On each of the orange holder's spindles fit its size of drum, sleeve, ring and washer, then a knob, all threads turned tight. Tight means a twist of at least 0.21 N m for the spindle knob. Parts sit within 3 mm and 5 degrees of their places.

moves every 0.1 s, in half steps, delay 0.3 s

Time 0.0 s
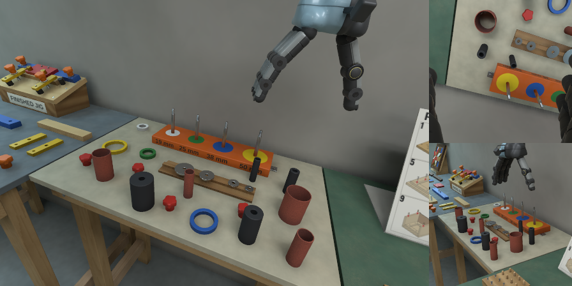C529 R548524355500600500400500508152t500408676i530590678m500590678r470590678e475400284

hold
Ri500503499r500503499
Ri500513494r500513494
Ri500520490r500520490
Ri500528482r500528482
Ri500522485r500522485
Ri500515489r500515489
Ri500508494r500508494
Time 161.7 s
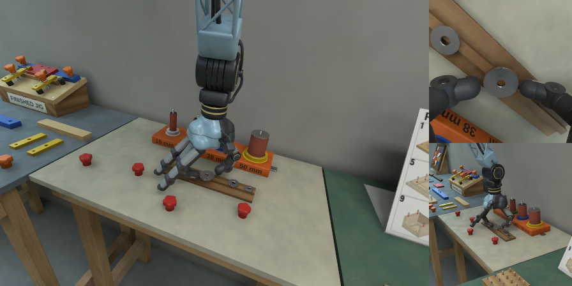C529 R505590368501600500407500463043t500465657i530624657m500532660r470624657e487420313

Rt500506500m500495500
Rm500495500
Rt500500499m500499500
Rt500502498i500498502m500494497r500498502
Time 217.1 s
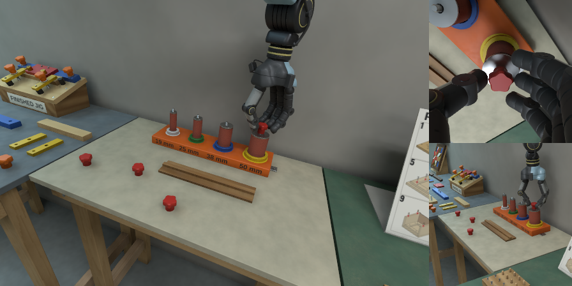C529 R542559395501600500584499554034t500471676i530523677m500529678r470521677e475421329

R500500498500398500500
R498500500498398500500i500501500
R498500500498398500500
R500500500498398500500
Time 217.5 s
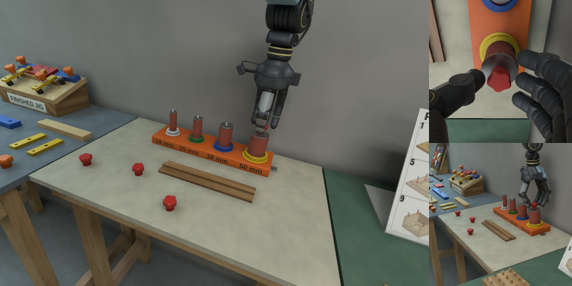C529 R543559395501600500528499596037t500469676i530528678m500529678r470528678e481422323

R500502498500398502500
R500500498500398502500
R500500498500398500500e539516464
R500500502498398500500
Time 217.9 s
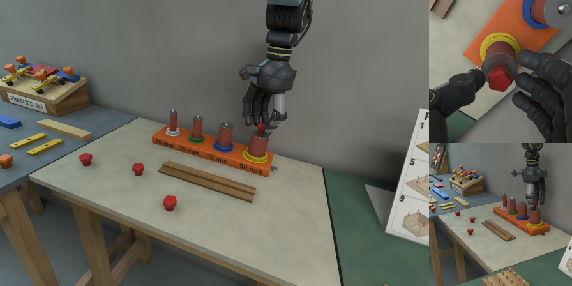C529 R542559395501600500458500591037t500469676i530528678m500529678r470528678e487423317

R500502500498398500500
R500500500500398500500
R498500498500398500500
R500500500500400500500
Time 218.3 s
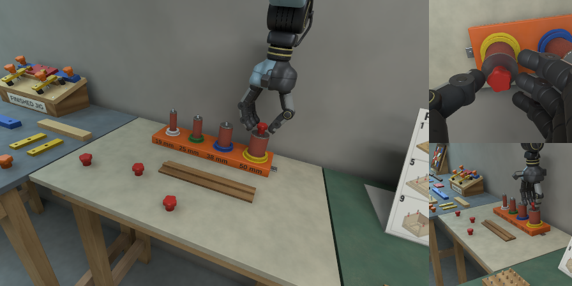C529 R542559395500600500409500541037t500469676i530528678m500529678r470528678e495426310

R500502502498400500500
R500502500498402502500t500502500i500498500m500498500r500499500
R500500498500402502500t500505500i500495500m500494500r500495500e534528470
R500500500500402502500
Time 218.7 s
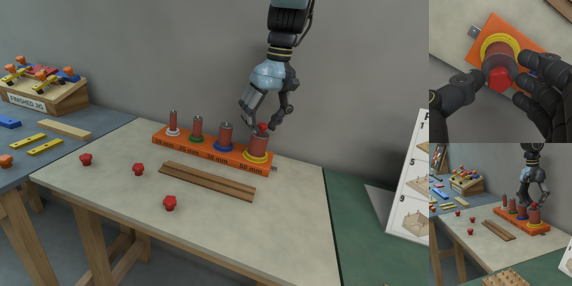C529 R542559395501600500404501471037t500469676i530528678m500529678r470528678e501429305

R498502500500422500500t500505500i500495500m500494500r500495500
R498500502500460500500t500502500i500495500m500494500r500495500
Rt500499500i500495500m500499500r500495500
R500500500500500500500t500504499i500499500m500497499r500499500
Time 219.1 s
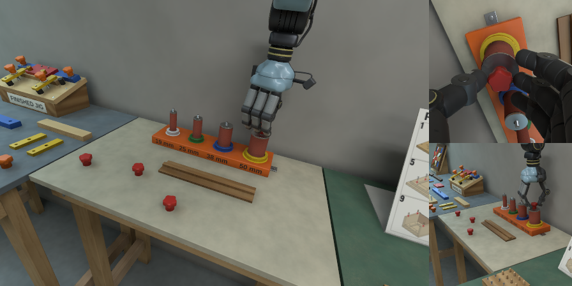C529 R543559395500600500445500416030t500472676i530525678m500525678r470525678e507435299

Rt500509497i500499499m500495498r500499499
R500500500500506500500t500513495i500498498m500493497r500498498
R500500498500540500500t500511496
R498500498500576500500t500511497i500497499m500492498r500497499e482482514
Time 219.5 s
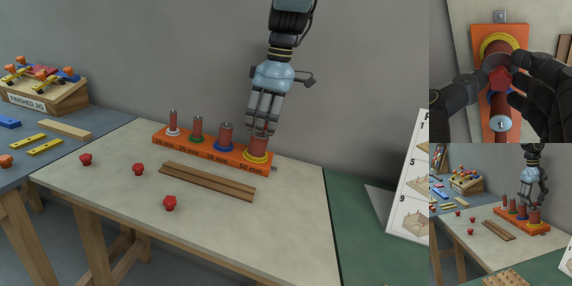C529 R542559395500600500461500408028t500473676i530520678m500524679r470520678e508436298

R498498498502596498500
R498498498502600498500
R498498498500600500500m500491498
R498500498500600500500
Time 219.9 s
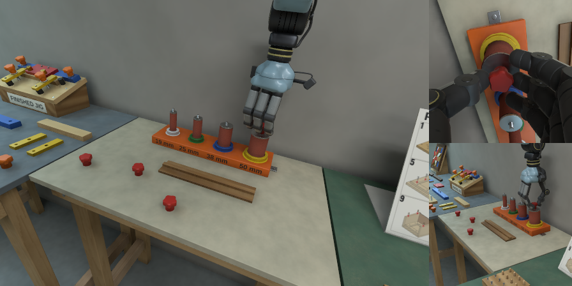C529 R543559395500600500440500420025t500475675i530518676m500523678r470518676e506434300

R498498498500602500500
R496498498500602500500
R496498500500604500500m500491497
R498498500500604500500
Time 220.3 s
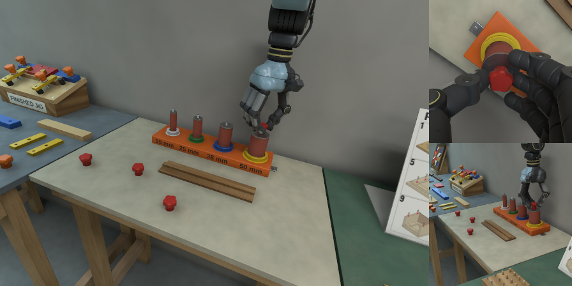C529 R543559395500600500403500477025t500476676i530517676m500524679r470517676e501430305

R496498500500604498500
R496498500502604498500t500511496i500499500m500490497r500499500e469484526
R496496500502606500500
R498496500502606500500
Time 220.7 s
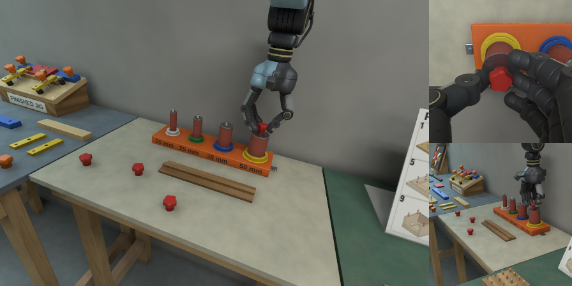C529 R543559395500600500407500538025t500476676i530517676m500523679r470517676e494426311

R498498502500604500500m500489497
R496496502500604500500t500510497
R498496502500604500500
R498496504500604500500
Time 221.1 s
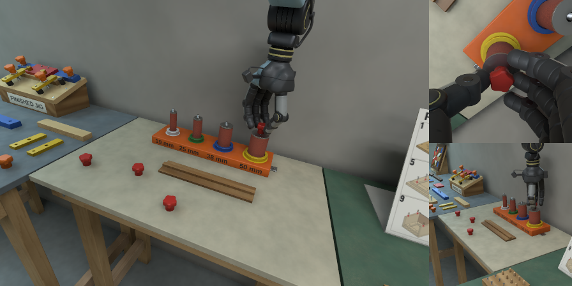C529 R543560395500600501464499593024t500476675i530516676m500524679r470516676e488423317

R498496504500604500500
R498496504502604500500
R498496502502604500500
R500496502500604500500
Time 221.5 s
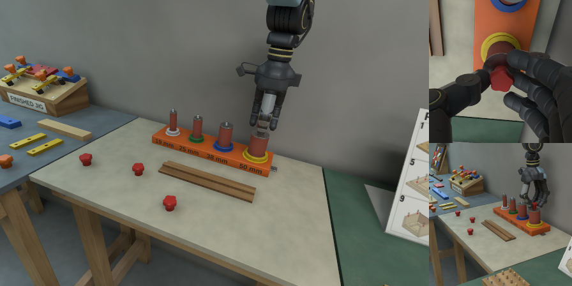C529 R543560395500600500535500594024t500476676i530516676m500524679r470516676e481422324

R500496504500604500500
R500496504500604500500i500499500r500499500
R500494502500574498500t500504499m500495499
Rt500499500i500501500m500501500r500501500
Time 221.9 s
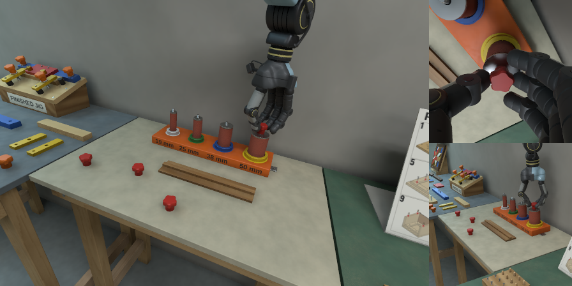C529 R542560395500600500588500547024t500477676i530516676m500524679r470516676e475421330

R500496502500504500500
R500496502502494500500t500499500i500502500r500502500
R500500500500468500500i500502500m500501500r500502500
R500500498500432500500t500498500i500503500m500502500r500503500
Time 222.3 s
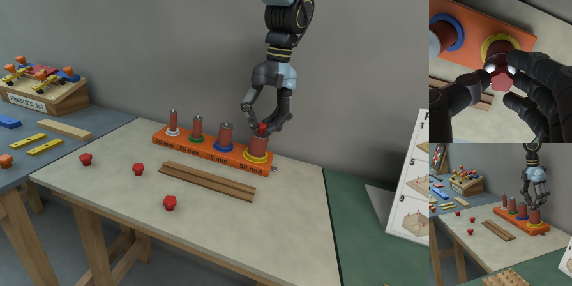C529 R542560395501600500600499498026t500476676i530515676m500525679r470515676e469422335

R502500498498406500500t500494500i500507501m500505500r500507501e536498466
R502500500500398500500i500509501m500503499r500509501
R500500500500396500500t500496500r500508502
R498500498500398500500i500506501m500500499r500506501
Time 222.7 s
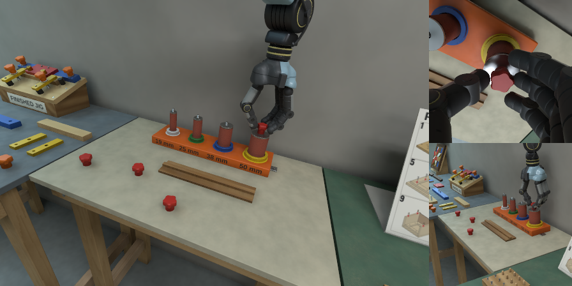C529 R542559395501600500598499521029t500475676i530518676m500527679r470518676e471421333

R498500498498398500500
R500500498498398500500i500502501m500499500
R500500500498398500500
R500500500500398500500
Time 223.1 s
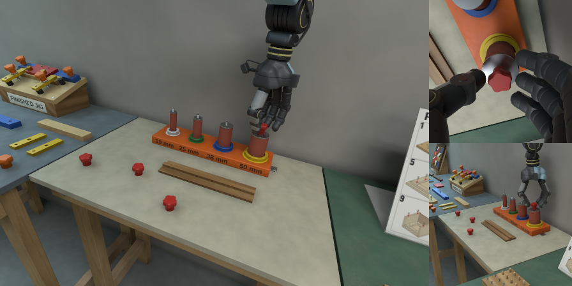C529 R542559395501600500560499580037t500469676i530526677m500529678r470526678e479421326

R500500500500398500500
R500502500500398500500
R500502500498398500500
R500500500498398500500
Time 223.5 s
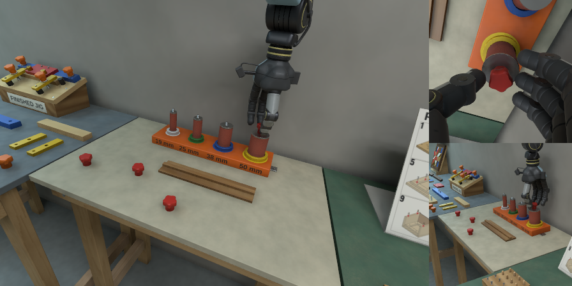C529 R542559395501600500492500600036t500469676i530528678m500529678r470528678e484422320

R500500500498398500500e537518464
R500500498500398502500
R500502498500398502500
R500500500500398500500
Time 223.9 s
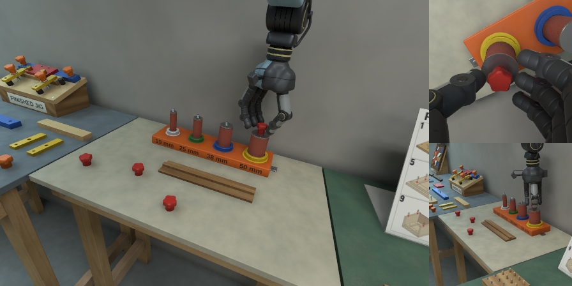C529 R542559395501600500435501576036t500469676i530528678m500528678r470528678e491424314

R498500502498398500500
R500500500498400500500
R500500498500402500500
R498502500500402502500t500503500i500498500m500498500r500499501
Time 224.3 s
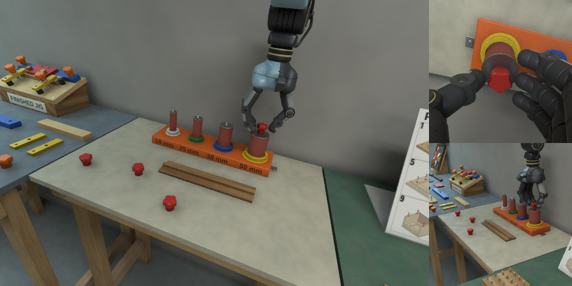C529 R542559395500600500400500505036t500469676i530528678m500528678r470528678e498428307

R498500500500402500500t500506500i500495500m500494500r500496501
R500502500500402500500r500496500
R498500500500422500500t500506500i500495500m500494500r500494500
R500500500498460500500t500501500i500495500m500495500r500494500e518516488
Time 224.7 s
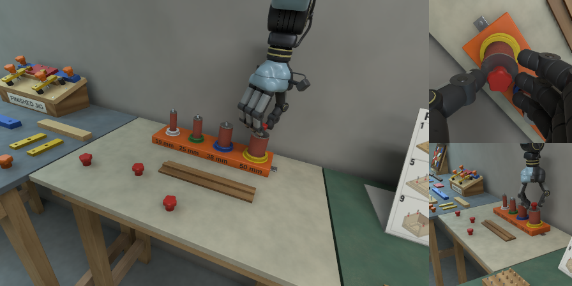C529 R542559395500600500420500440035t500470676i530528678m500528678r470528678e504432302

Rt500502499i500499500m500499500r500498500
R498500500500500500500t500506498i500499500m500497499r500499499
Rt500511497i500498499m500494498r500498499
Rt500514495i500496498m500492497r500496498
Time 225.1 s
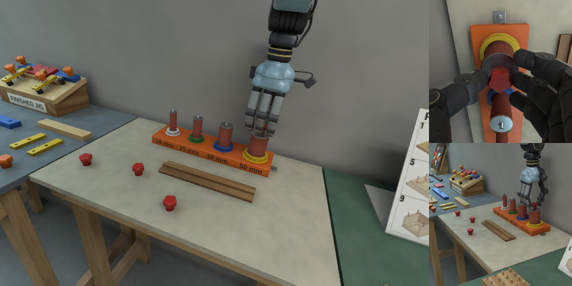C529 R543559395501600500461501408027t500473677i530522678m500523679r470522678e508436298

R498500500500508500500
R498500498500540500500i500496499m500491497r500497499
R496500498500574500500
R496500498502596500500
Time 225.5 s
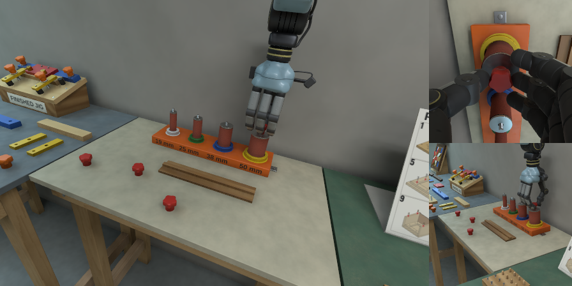C529 R543559395501600500461501408025t500475676i530519677m500523679r470519677e509436297

R496500498502600500500
R496500498500602500500
R496500498500602500500
R496498500500602500500
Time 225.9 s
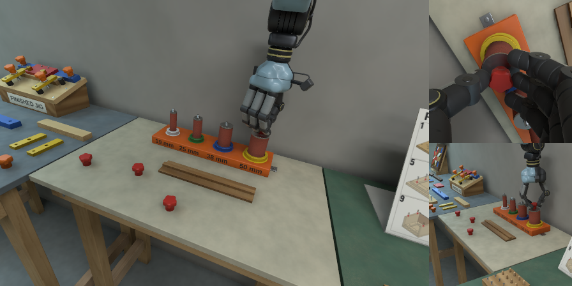C529 R543560395501600501421501438025t500475676i530516676m500523678r470517676e505433301

R496498498502602500500
R496498500500602500500
R496498500500604500500
R496498500500606500500
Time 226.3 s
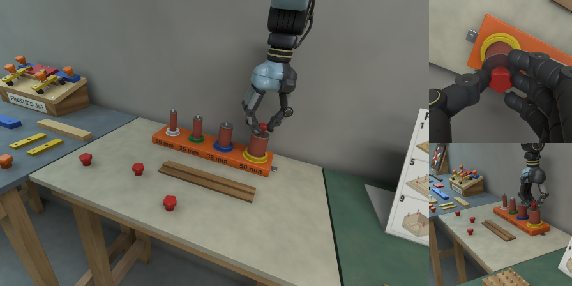C529 R543560395500600500400500503025t500475676i530516676m500523678r470517676e499429306

R496496500500606498500e466484528
R496496500500606498500
R496496502502604500500
R496496502502604500500
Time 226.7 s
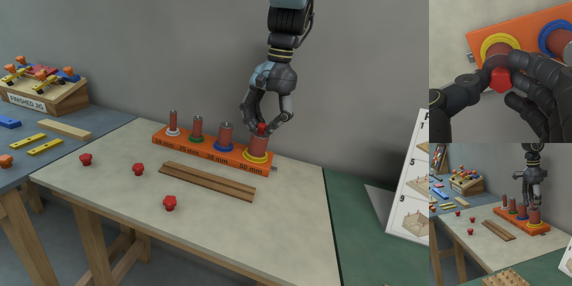C529 R543560395500600500427500568025t500476676i530516676m500524678r470517676e493425313

R496496502500604500500
R498496502500606500500
R498496504500606500500
R498496502500606500500
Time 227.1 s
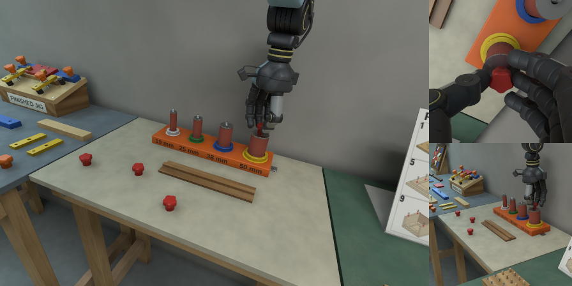C529 R543560395500600501490499599025t500476676i530516676m500524679r470517676e486423318

R498496502500604500500t500511497m500489497
R498494502500604500500
R500494502500604498500
R500496504500606498500m500487496r500499500
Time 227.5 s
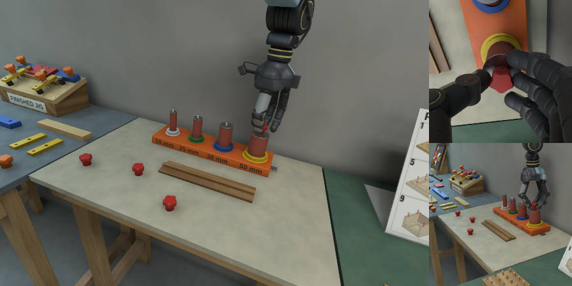C529 R542560395500600500559500581025t500476676i530516676m500525679r470517676e480422325

R500496502502604500500t500510497m500488497
R500496502502574500500t500504499m500494499
Rt500499500m500499500r500501500
R500496500500504500500i500501500m500501500
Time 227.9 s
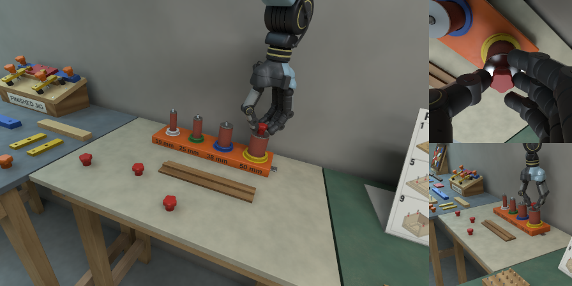C529 R542560395501600500598499521025t500477676i530516676m500525679r470517676e472421332

R500498500500494500500t500499500r500502500
R500498500498466500500t500499500i500502500m500501499r500502500
R500500500498430500500t500498499i500503500m500502499r500503500
R500500498498404500500t500494499i500507500m500505499r500507500e535496464
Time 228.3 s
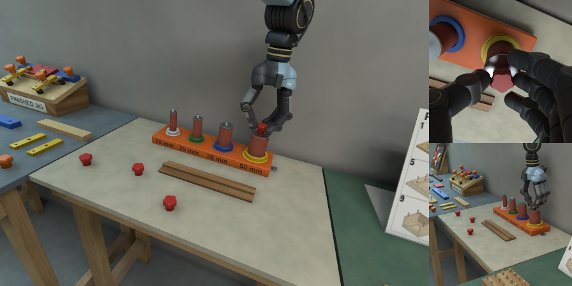C529 R542560395500600501600500498028t500475676i530516676m500527680r470517676e470422335

R500500498500396500500i500509501m500504499r500508501
R500498498500394500500m500501499r500507501
R500500500500396500500t500498500i500505501r500505501
R500500500500398500500i500503501m500498500r500503501
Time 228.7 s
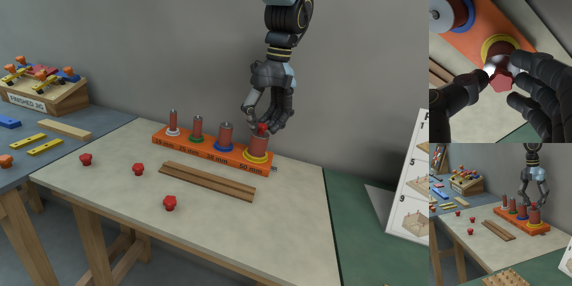C529 R542560395501600500593500538032t500474676i530519676m500529679r470520676e473421331

R500502498498398500500
R500500498498398500500
R500500500498398500500
R500500500500398502500
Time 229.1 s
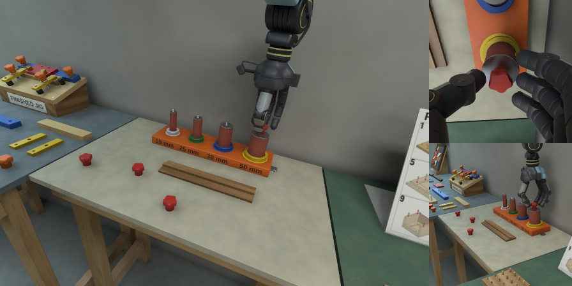C529 R542559395501600500535499594037t500470676i530527677m500529678r470528678e480421324

R500502500500398502500i500501500
R500502500500398500500
R500500500500398500500
R498500498498398500500
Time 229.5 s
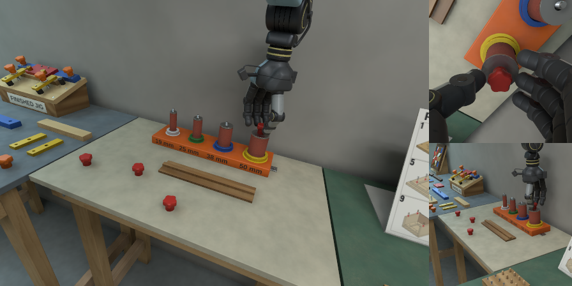C529 R542560395500600500465500593036t500470676i530528678m500529678r470528678e486423318

R500500498498398500500e536518466
R500500500500398500500
R500500500500398500500
R498502500500398500500
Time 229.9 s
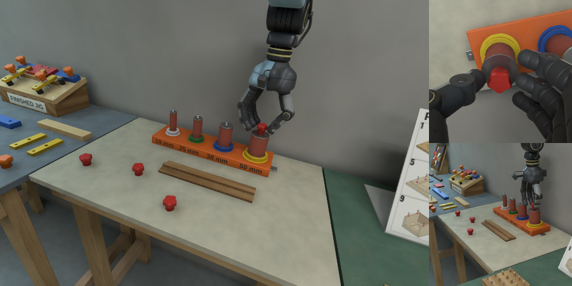C529 R542560395500600500412501547036t500470676i530528678m500529678r470528678e493425312

R498502502498400500500
R500500498498400500500
R500500500500402502500t500501500i500499500m500498500r500498500
R500500500500402502500t500505500i500495500m500495500r500495500
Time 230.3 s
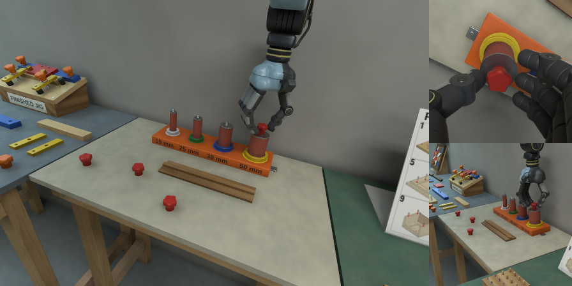C529 R542560395501600500403501477036t500470676i530529678m500529678r470528678e500429305

R500500500500402500500t500504500i500492500
R500502500500426500500t500504500i500496500m500495500r500495500e525522479
R500500498500464500500t500499500i500496500m500495500r500495500
Rt500499500i500496500m500495500
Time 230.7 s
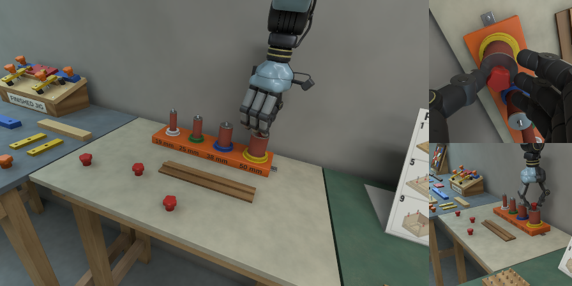C529 R542559395500600500440500420031t500472675i530526678m500526678r470525678e506433300

R498500500500500500500t500503500i500499500m500499500r500500499
Rt500508498i500498499m500498499r500499499
R500500502500510500500t500513496i500497498m500497498r500497498
R498500500500542500500m500496498
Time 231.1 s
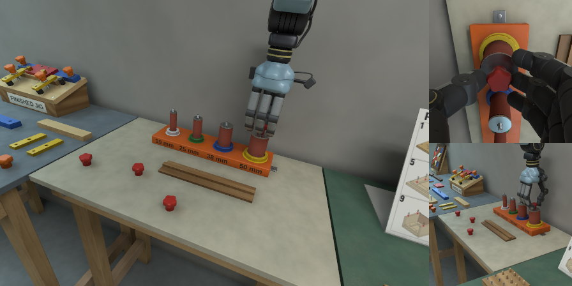C529 R542559395500600500461501408027t500471676i530521678m500522678r470520678e509436297

R498500500500576500500i500496499m500494498r500496499
R498500498500596500500i500498500
R498498498500602500500
R498498498500602500500e471476523
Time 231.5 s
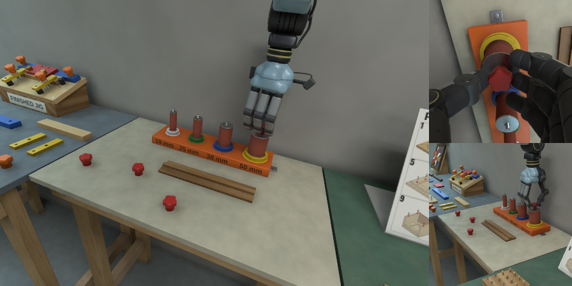C529 R542560395500600500446501416025t500475675i530518676m500523678r470518676e508435298

R498498496500602500500t500510497i500499500m500493498
R498498496500600500500
R496498498500602498500
R496498498500604498500
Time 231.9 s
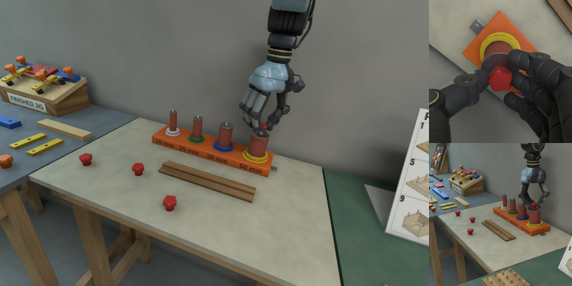C529 R542560395500600500405500470024t500475675i530516676m500522678r470516676e502431304

R496496498500604500500
R496496498502604500500t500510497
R496496498502606500500
R496496500500606500500m500492498
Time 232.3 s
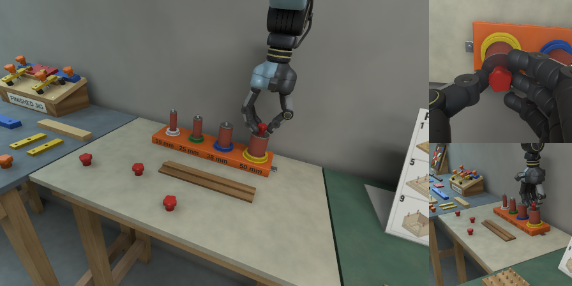C529 R543560395501600500408501539024t500475675i530516676m500523678r470516676e496427310

R496498500500604500500r500499500e468490530
R496496502500604500500i500499500m500490497
R496496502500606500500
R496496502500606500500
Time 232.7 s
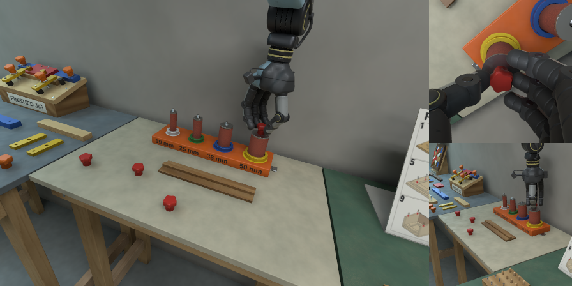C529 R543560395500600500457500590024t500476675i530516676m500523678r470516676e489424316

R496496502502604500500
R498496502502604500500
R498496504500604500500m500489497
R498496504500606500500
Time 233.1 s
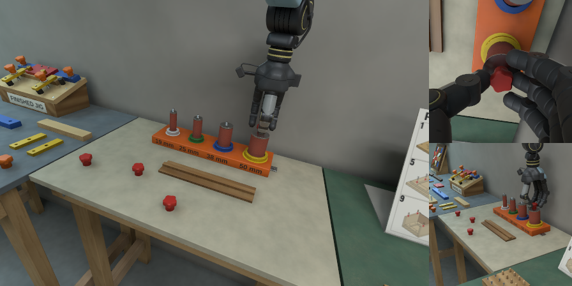C529 R542560395500600500528500596024t500477675i530515676m500524678r470515676e483422322

R498496502500606500500
R498496502502604500500
R500496502500602500500t500507498m500490497
R500494502500570500500t500503499m500496499
